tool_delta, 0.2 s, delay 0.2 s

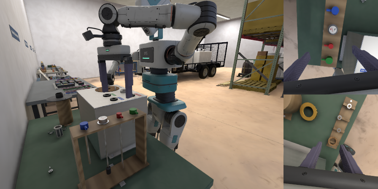R -288 428 1156, 0 100 0, 65 0 76, 55. L -101 131 491, 0 100 0, -78 0 63, 128. Base. Camera 522, 0 28 96, 100 2 0

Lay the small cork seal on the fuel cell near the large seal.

R499507534500500525500 L500500500 B500500500
